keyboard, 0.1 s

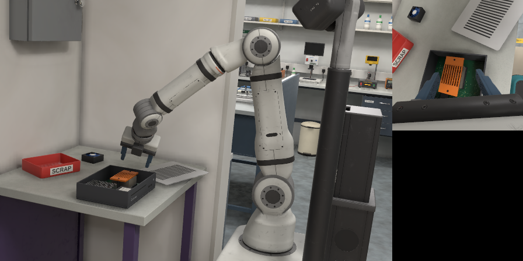R -159 433 1515, -18 79 59, 97 24 -1, 70. Camera 544, 2 21 98, 100 -8 0

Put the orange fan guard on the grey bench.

> a13 r3 s13 i1 e3 l3
